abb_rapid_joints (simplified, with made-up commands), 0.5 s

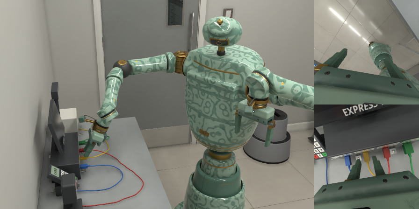R joints 99 30 -115 77 -136 73 -112, 654 -261 71, 43 -24 -87, -48 -87 0, 34. L joints 137 79 -103 125 161 -135 99, 348 358 304, 0 0 -100, 0 -100 0, 110. Torso joints 312. Camera 1269 852 886, -62 -66 -42, -73 68 1
T_ROB_R: MoveAbsJ [99.2,30.5,-114.9,76.7,-136.0,72.6,-111.9], v10, fine, tool0;
T_ROB_R: g_MoveTo 33.8;
T_ROB_L: MoveAbsJ [137.5,78.8,-103.4,124.6,161.5,-135.2,98.5], v10, fine, tool0;
T_ROB_L: g_MoveTo 110.0;
Set_torso [311.6];

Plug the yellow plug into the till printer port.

T_ROB_R: MoveAbsJ [110.1,34.0,-116.0,92.2,-135.8,83.3,-110.0], v200, fine, tool0;
T_ROB_R: g_MoveTo 109.8;
T_ROB_L: MoveAbsJ [137.4,78.7,-103.4,124.6,161.4,-135.1,98.5], v10, fine, tool0;
